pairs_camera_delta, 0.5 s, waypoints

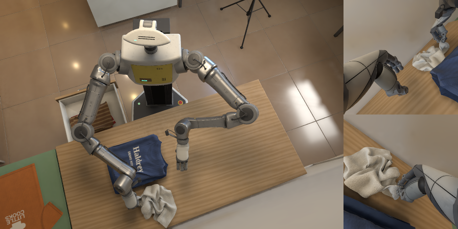R -218 498 1492, -5 18 98, 28 95 -16, 0, tips 19 51 131, 25 62 135, 6 53 132, -11 56 132. L 46 275 1448, 0 56 83, -3 -83 56, 53, tips 13 -16 134, 25 -86 135, 6 -85 136, -11 -86 131. Base. Camera 2459, 0 -33 -94

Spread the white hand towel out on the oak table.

R: position x=+31 y=-5 z=-65 rotation rx=-6.0 ry=+1.8 rz=-0.5 thumb thumb_x=+2 thumb_y=+22 thumb_z=-12 index index_x=-3 index_y=-19 index_z=-8 middle middle_x=+0 middle_y=-1 middle_z=-1 ring ring_x=+0 ring_y=+0 ring_z=+0 | L: position x=+0 y=+0 z=+0 grip=+1 thumb thumb_x=+0 thumb_y=+0 thumb_z=+0 index index_x=+0 index_y=+0 index_z=+0 ring ring_x=+0 ring_y=+0 ring_z=+0 | base forward=+0 left=+0 turn_left=+0.0
